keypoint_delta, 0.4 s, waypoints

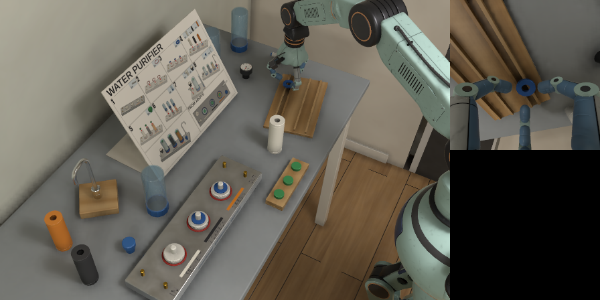R 200 1154 1315, -1 100 0, -26 0 97, 46, tips 0 -31 133, 27 15 133, -26 15 133. Base. Camera 1189, 0 75 66, 100 0 0

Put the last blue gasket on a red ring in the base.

R499515500500500500500500500t500500500i500500500m500500500 B500500500
